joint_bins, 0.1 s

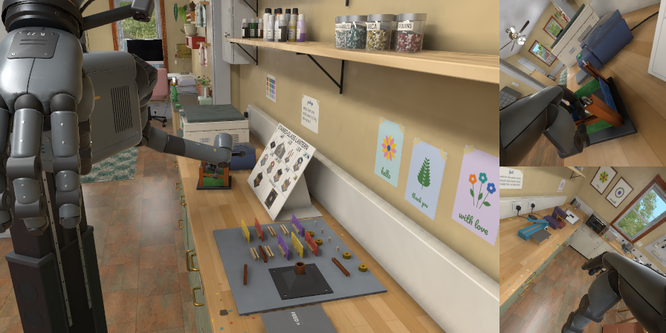R joints 62 114 -44 97 -100 91 -117, 479 -500 530, -1 0 -100, 50 -87 -1, 96, tips 17 -13 122, 29 106 123, 6 107 125, -18 107 121. L joints -34 33 26 83 3 -83 98, 56 726 54, -19 -1 -98, 62 -78 -12, 0, tips 17 -35 107, 25 -55 108, 6 -45 64, -14 -43 56. Torso joints 848. Base. Camera 740 -762 660, -31 89 -32, 94 33 0

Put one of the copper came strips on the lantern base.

128 128 128 128 128 128 128 255 128 128 128 128 128 128 128 128 128 128 128 128 129 128 127 126 128 130 128 0 128 128 128 128 128 128 128 128 128 128 128 128 128 128 128 128
